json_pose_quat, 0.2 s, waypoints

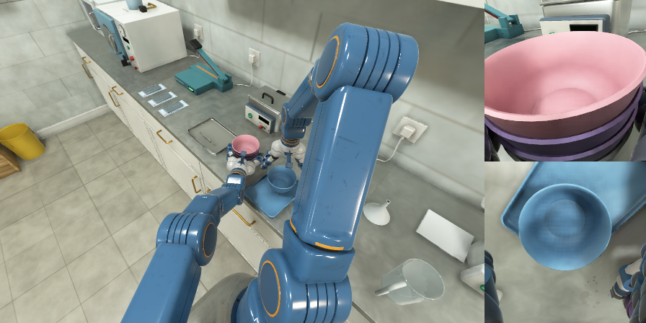R 297 -497 129, 0 0 -100, 80 60 0, 115, tips 0 -71 116, 16 70 118, -15 71 117. L 473 -474 64, 57 -81 -13, -82 -56 -8, 103, tips 0 63 117, 15 -65 119, -15 -60 118. Camera 37 -53 720, 48 -44 -76, -68 -73 0
{"right": {"position": [0.297, -0.497, 0.129], "rotation": [0.003, 0.447, 0.895, 0.000], "gripper": 0.115, "thumb": [0.000, -0.071, 0.116], "index": [0.016, 0.070, 0.118], "middle": [-0.015, 0.071, 0.117]}, "left": {"position": [0.473, -0.474, 0.064], "rotation": [0.281, 0.651, -0.373, 0.599], "gripper": 0.103, "thumb": [0.000, 0.063, 0.117], "index": [0.015, -0.065, 0.119], "middle": [-0.015, -0.060, 0.118]}}

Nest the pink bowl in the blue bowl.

{"right": {"position": [0.407, -0.491, 0.164], "rotation": [-0.001, 0.609, 0.793, 0.000], "thumb": [0.000, -0.072, 0.116]}, "left": {"position": [0.473, -0.473, 0.064], "rotation": [0.281, 0.650, -0.373, 0.599], "gripper": 0.089, "thumb": [0.000, 0.052, 0.120], "index": [0.014, -0.059, 0.121], "middle": [-0.014, -0.050, 0.120]}}
